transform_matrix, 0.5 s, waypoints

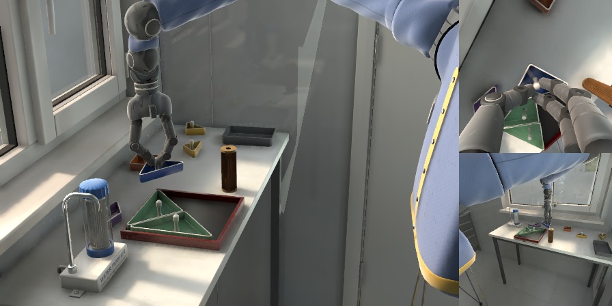R 794 -361 113, -6 -1 -100, -86 -50 6, 0, tips 0 -12 176, 15 15 179, -15 4 175. Base. Camera 282 1115 746, 20 -91 -37, -98 -20 -2
matrix: 0.500 -0.864 -0.057 0.794 -0.866 -0.500 -0.013 -0.361 -0.018 0.055 -0.998 0.113; gripper: 0.000; thumb: 0.000 -0.012 0.176; index: 0.015 0.015 0.179; middle: -0.015 0.004 0.175
base: 0.000 0.000 0.000

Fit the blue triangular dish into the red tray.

matrix: -0.056 -0.996 -0.063 0.740 -0.998 0.055 0.024 -0.344 -0.021 0.064 -0.998 0.114; thumb: 0.000 -0.004 0.173; index: 0.015 0.004 0.175; middle: -0.015 0.003 0.175
